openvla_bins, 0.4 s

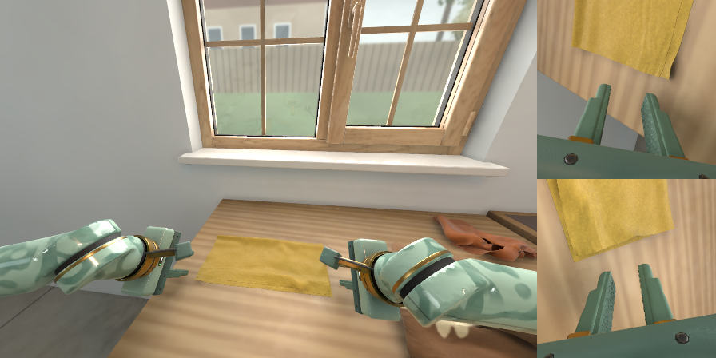R 166 205 388, -6 44 90, 9 -89 44, 25. L -197 196 421, 19 46 87, -11 89 -44, 32. Base. Head 9 23. Camera 1164, 0 -92 -39

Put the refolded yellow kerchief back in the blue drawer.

137 97 108 111 135 132 71 124 102 115 109 130 136 109 128 128 128 128 128
